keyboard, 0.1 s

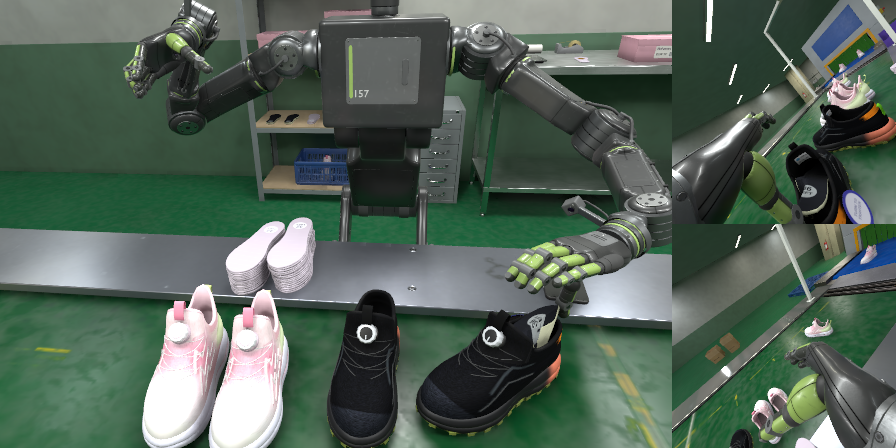R -283 119 796, 46 41 -79, -87 5 -49, 96, tips 15 -12 123, 21 106 124, 4 106 125, -13 107 122, -28 104 102. L 265 395 500, -56 76 -32, 67 65 36, 96, tips 15 35 107, 21 -129 108, 4 -130 109, -13 -128 107, -30 -123 86. Camera 513, -1 46 89, 100 3 0

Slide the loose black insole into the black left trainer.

L> d1 f1 w1 i1 l1 thumb 0 -7 4 index -1 5 2 middle 0 3 1
